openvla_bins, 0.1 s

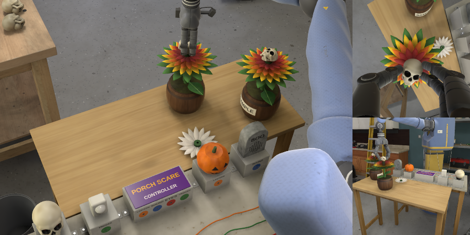R 43 -261 1806, -3 65 76, -3 76 -65, 42, tips 0 -31 176, 15 34 178, -15 32 178. Base. Camera 1499, 2 -65 -76

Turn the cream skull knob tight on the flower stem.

128 128 128 128 152 156 45 128 128 128 128 128 128 128 128 128 128 128 128
